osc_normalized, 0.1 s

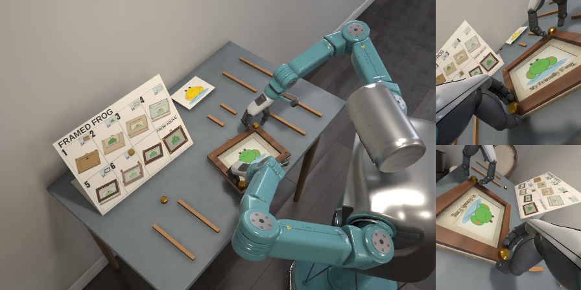R 516 -229 51, -1 0 -100, 78 63 -1, 34, tips 15 22 124, 24 71 125, 7 71 125. L 489 36 51, 0 0 -100, -93 36 0, 34, tips 15 -22 124, 23 -71 125, 6 -71 125. Base. Camera 320 742 1234, 20 -56 -80, -94 -33 -1

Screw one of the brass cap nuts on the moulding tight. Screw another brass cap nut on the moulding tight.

[0.004, 0.000, 0.000, 0.007, -0.012, 0.212, 0.29, 0.000, 0.000, 0.000, 0.000, 0.000, 0.000, 0.000, 0.000, 0.000, -0.006, 0.001, 0.006, -0.009, -0.001, 0.206, 0.30, 0.000, 0.000, 0.000, 0.000, 0.000, 0.000, 0.000, 0.000, 0.000, 0.000, 0.000, 0.000]
